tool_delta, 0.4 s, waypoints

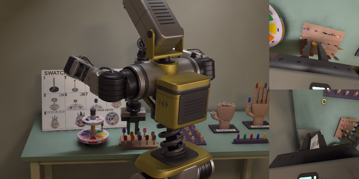R 58 542 1810, 0 100 0, 41 0 -91, 24. L 8 708 1543, -2 99 17, 99 0 10, 24. Base. Camera 774, 1 31 95, 100 -3 0

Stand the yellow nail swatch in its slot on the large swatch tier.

R500500500 L498499512500500500500 B500500500
